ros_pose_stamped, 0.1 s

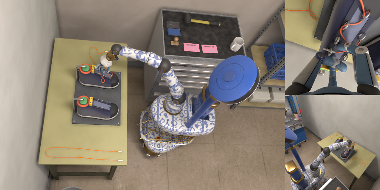R 655 -136 160, 40 10 -91, -7 99 8, 30, tips 0 27 101, 21 12 142, -15 10 139. Base. Camera 627 930 1962, -14 -44 -89, -99 -2 17
pose: {position: {x: 0.6550, y: -0.1359, z: 0.1598}, orientation: {x: -0.026, y: 0.977, z: 0.046, w: 0.208}}
gripper: {position: 0.0298}
thumb: {thumb_x: 0.0000, thumb_y: 0.0266, thumb_z: 0.1007}
index: {index_x: 0.0213, index_y: 0.0116, index_z: 0.1422}
middle: {middle_x: -0.0149, middle_y: 0.0098, middle_z: 0.1388}
base: {forward: 0.0000, left: 0.0000, turn_left: 0.000}

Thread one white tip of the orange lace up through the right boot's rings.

pose: {position: {x: 0.6530, y: -0.1353, z: 0.1636}, orientation: {x: -0.026, y: 0.977, z: 0.045, w: 0.208}}
gripper: {position: 0.0127}
thumb: {thumb_x: 0.0000, thumb_y: -0.0154, thumb_z: 0.1327}
index: {index_x: 0.0154, index_y: 0.0087, index_z: 0.1327}
middle: {middle_x: -0.0149, middle_y: 0.0088, middle_z: 0.1298}
base: {forward: 0.0000, left: 0.0001, turn_left: 0.000}
